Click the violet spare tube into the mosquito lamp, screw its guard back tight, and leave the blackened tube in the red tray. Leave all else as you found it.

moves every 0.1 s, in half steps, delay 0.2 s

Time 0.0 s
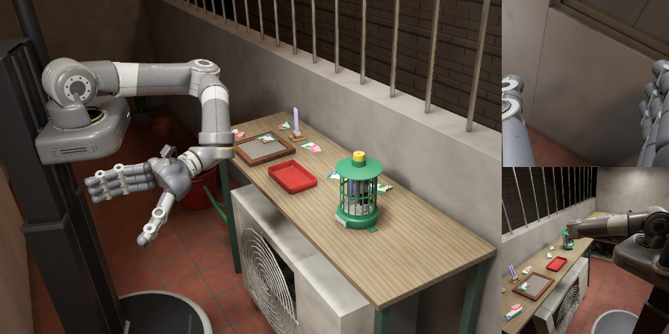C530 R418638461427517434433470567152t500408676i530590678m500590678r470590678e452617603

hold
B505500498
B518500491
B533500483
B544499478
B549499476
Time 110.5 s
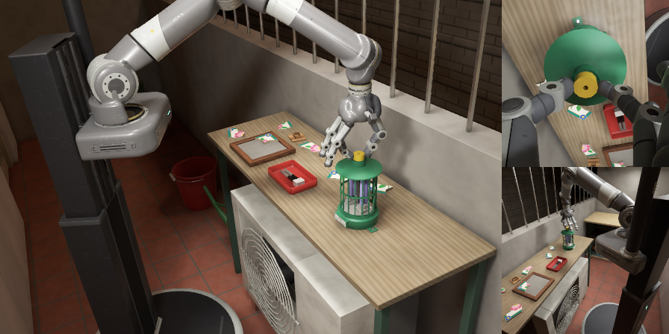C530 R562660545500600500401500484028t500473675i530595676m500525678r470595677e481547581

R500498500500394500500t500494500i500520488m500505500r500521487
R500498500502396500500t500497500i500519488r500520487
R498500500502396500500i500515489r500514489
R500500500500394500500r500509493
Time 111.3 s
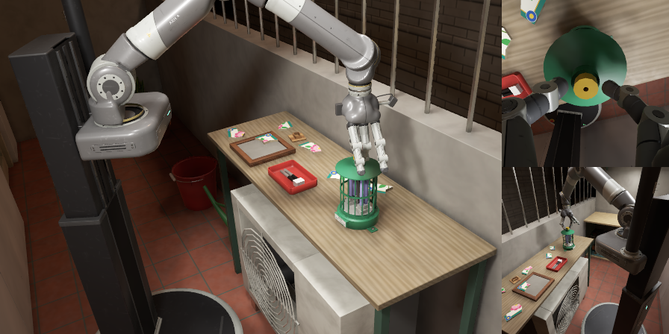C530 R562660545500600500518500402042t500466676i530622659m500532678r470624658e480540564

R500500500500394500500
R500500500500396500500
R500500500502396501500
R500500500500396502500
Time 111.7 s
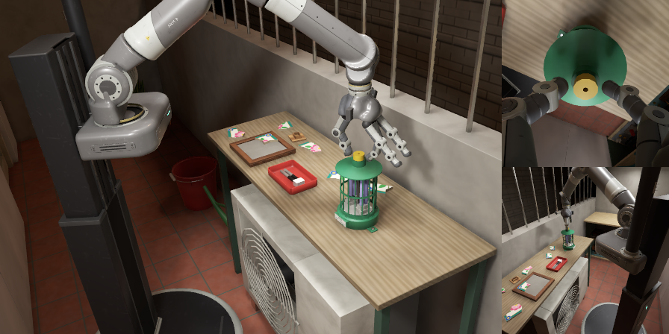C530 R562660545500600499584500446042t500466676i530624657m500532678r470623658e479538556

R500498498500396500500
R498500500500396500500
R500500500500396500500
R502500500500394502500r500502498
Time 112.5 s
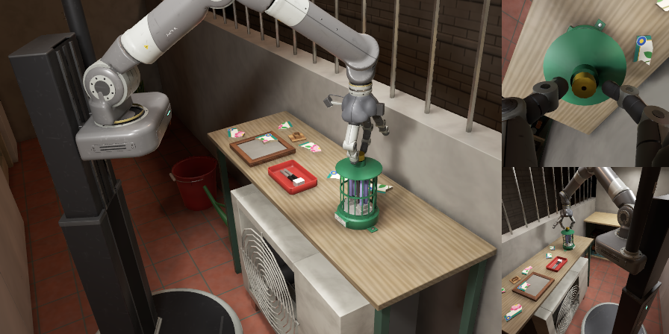C530 R562660545500600500548500588041t500467676i530624657m500531678r470623659e479539541

R500500500500486500500t500505498i500499501m500491496r500501499
Rt500518492i500495504m500470485r500499501
R500502500500504500500t500531484i500493506m500453471r500495504
R500500500t500534482i500492506m500450468r500492506
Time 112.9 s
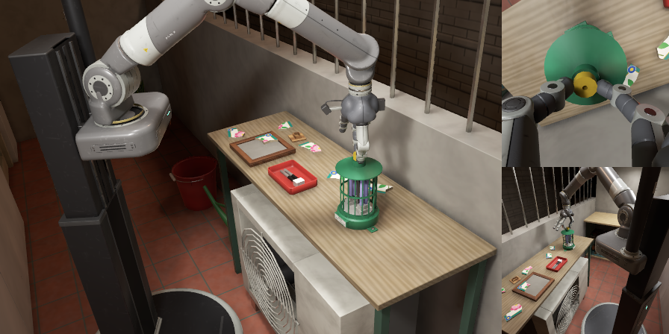C530 R562660545500600500505500600025t500474676i530624657m500523679r470622659e478539537

Rt500536482i500492506m500448467r500491507
Ri500492506r500492506
Ri500492505r500492505
Ri500492505
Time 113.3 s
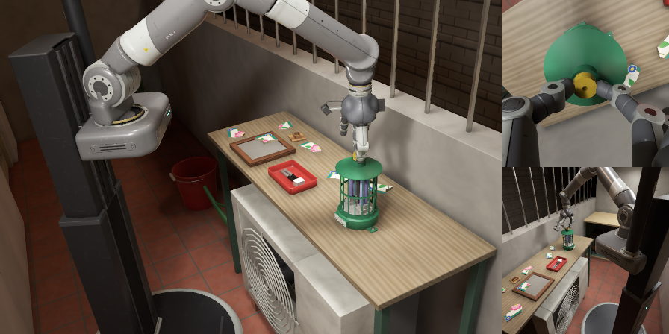C530 R562660545500600500506500600022t500476675i530616664m500521677r470614666e478539537

R500496502i500492505r500495503
Ri500492505r500494504
Ri500492504r500494504
Ri500491504r500497502
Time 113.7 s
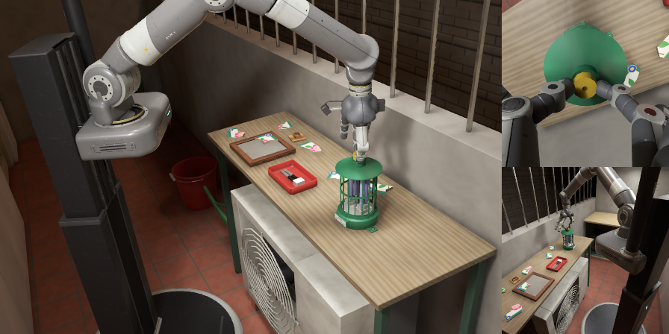C530 R562660545500600500506500600022t500476675i530606670m500521677r470606671e478539537

hold
R500496502500524500500r500501499
R500496502500568500500
R500496502500600500500
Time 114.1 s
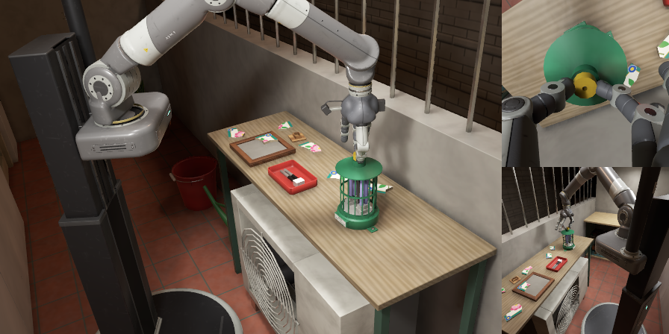C530 R562660545500600500506500600022t500476675i530596675m500521677r470601674e478539537

R499496502500608500500r500498501
R499496502500608500500
R499498502500608500500
R499498502500608500500
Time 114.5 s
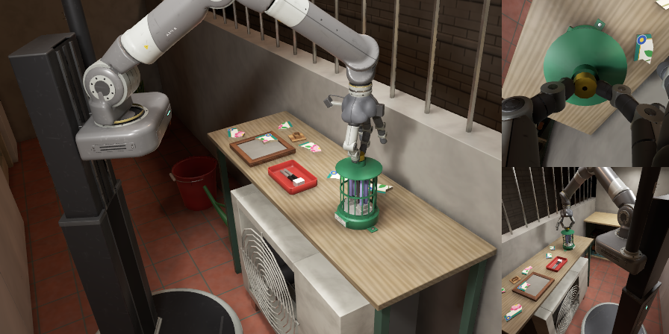C530 R562660545500600500566500575022t500476675i530595676m500521677r470602674e479538543

R499496502498608500500
R499498504498608500500
R499498504500610500500
R499498504500608500500
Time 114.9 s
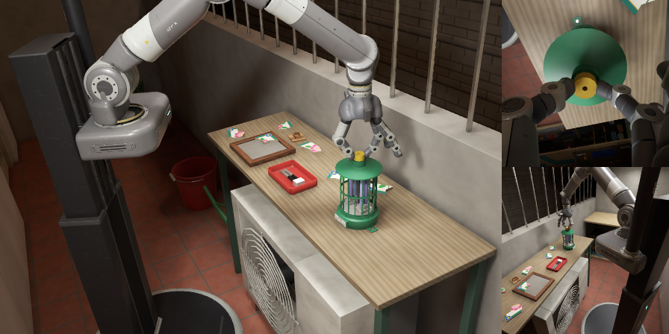C530 R562660545500600500600500501022t500476675i530595676m500521677r470600675e479538550

R499498504500608500500
R501498504500608500500
R501498504500608500500
R501498504500598500500
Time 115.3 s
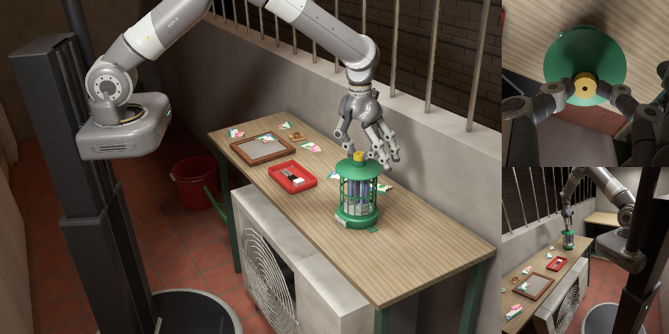C530 R562660545500600500568500426022t500476675i530595676m500521677r470600675e479538558

R501498504500578500500
R501498504500564500500
R501498504502562500500
R501498504502560500500
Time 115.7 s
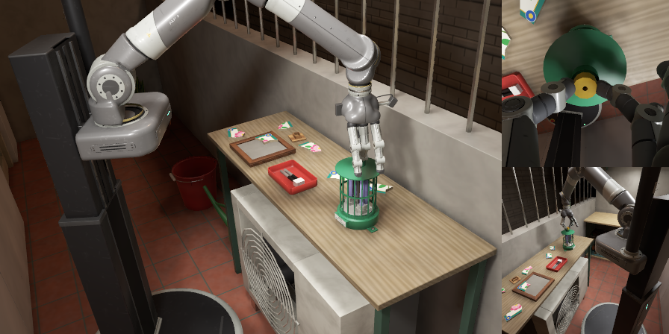C530 R562660545500600500508500400022t500476675i530595676m500521677r470600675e480540566

R500498502500560500500
R500498502500560500500
R500498502500562500500
R500498502502562500500
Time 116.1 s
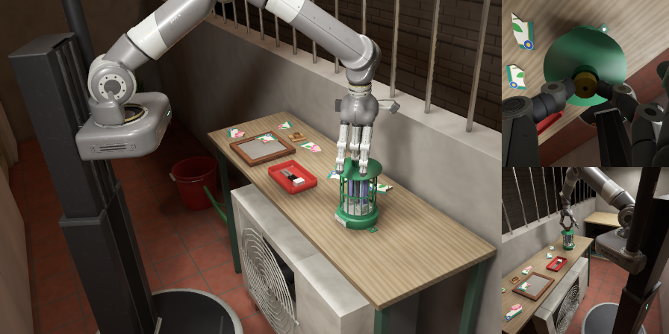C530 R562660545500600500456500410022t500476675i530595676m500521677r470600675e480542571

R500498502502560500500
R500498502500560500500
R500498502500562500500
R500498502500548498500
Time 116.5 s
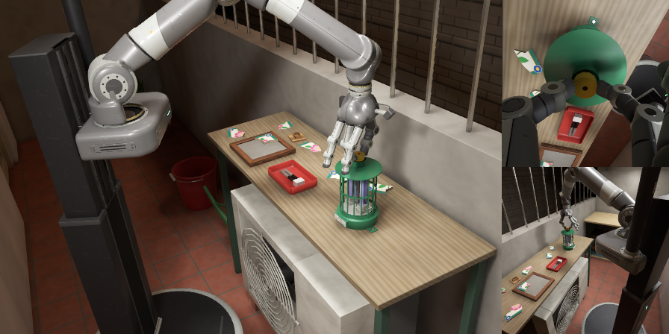C530 R562660545500600500421500439022t500476675i530595676m500521677r470600675e481544575

R500498502500524498500
R500498502502508500500
hold
hold
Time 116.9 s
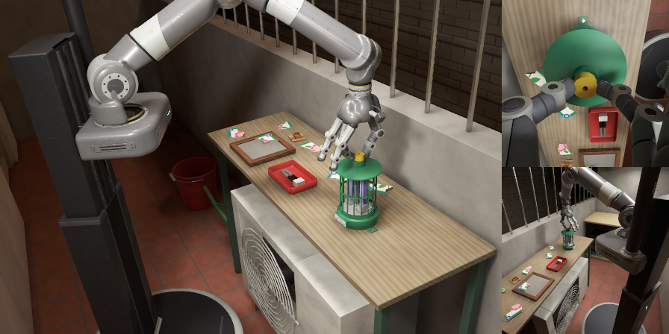C530 R562660545500600499405499467022t500476675i530595676m500521677r470600675e481546579

R500498500500526498500
R500498500500548498500
R500498502502554500500
R500498500502552500500
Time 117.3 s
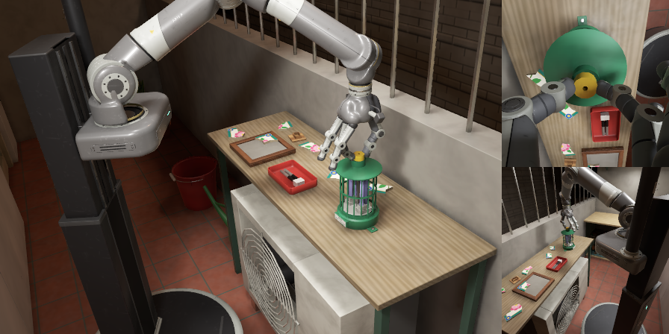C530 R562660545500600499403499474022t500476675i530595676m500521677r470600675e481547580

R500498500501534498500
R500498502500514498500
hold
hold
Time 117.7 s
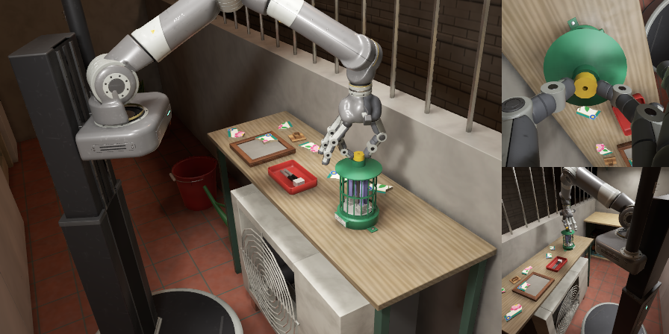C530 R562660545500600500400500505022t500476675i530595676m500522677r470600675e481549583

Rt500519493m500471488
R500498500t500499500m500499500
Rt500499500m500501500
Rt500498500m500502500
Rt500497500m500502500
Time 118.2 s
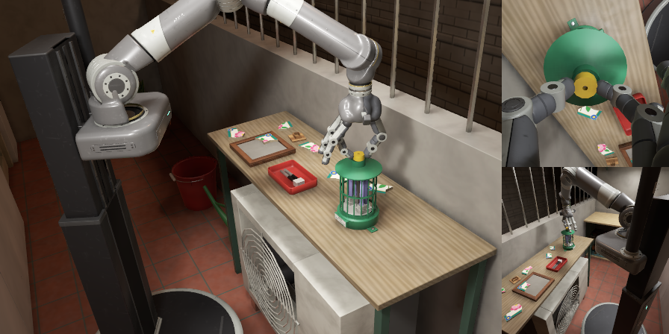C530 R562660545500600500400500506023t500475675i530595676m500522678r470600675e481549583

R500496500t500500499i500502499m500499500r500502499
R500476500t500491500i500511495m500509499r500509495
R498454499500498500500t500483500i500516491m500518499r500514491
R488434493500488494500t500475501i500516490m500525500r500513491
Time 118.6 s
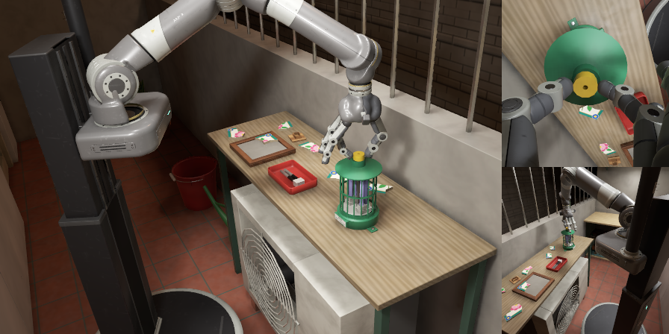C530 R562660545500600500400500508030t500472675i530595676m500526678r470600674e481549583

R475424484499476488500t500477500i500515490m500523500r500512491
R458420473496462483500t500484500i500511493m500514500r500511491
R444424467495452479500i500508494r500509493
R436436460492450477500i500506495e412408477
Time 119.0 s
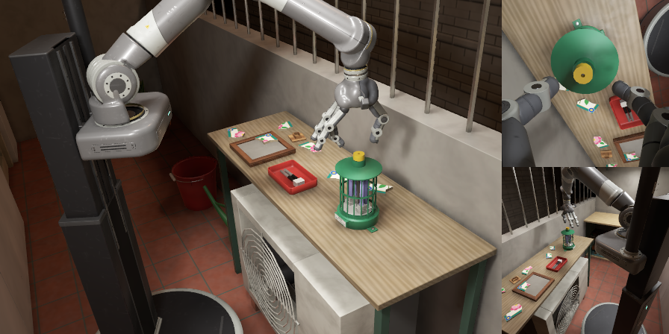C530 R560647543505600500400505498075t500451676i530614665m500549678r470615665e474538582

R434446459488450478500
R431462455486450479500
R424474451484452477500
R424494451484458479500i500501499
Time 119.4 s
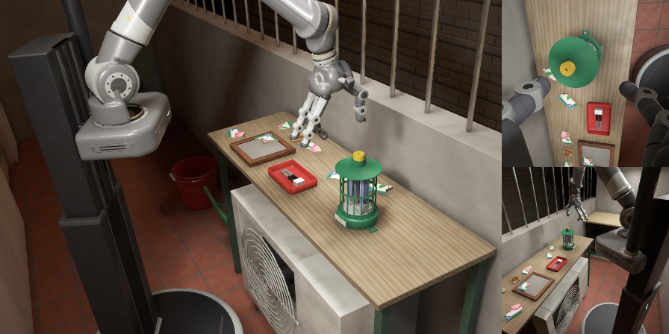C530 R547632535523597499410521461089t500443676i530623658m500555678r470624657e454517576

R431516455485466483500r500500499
R453530469489476490500
R475534484493488496500r500501499
R490526492498494499500
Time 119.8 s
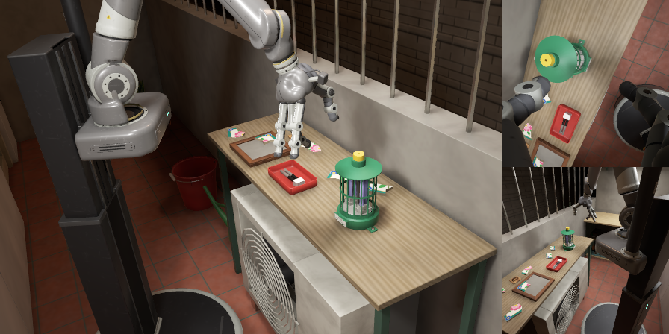C530 R531630525540592498433528432089t500443676i530624657m500555678r470624658e436504562

hold
R500500500500500500500
hold
R500500500
